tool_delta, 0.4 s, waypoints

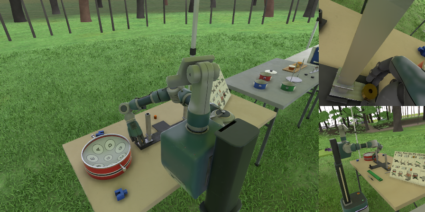R -121 791 890, 17 98 6, 37 -1 -93, 36, tips 14 21 125, 24 72 126, 7 72 125, -10 41 63, -22 40 57. Base. Camera 822, -1 52 85, 100 1 0

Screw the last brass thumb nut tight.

R499501498516501416499t500500500i500500500m500500500r500500502l500500502 B500500500
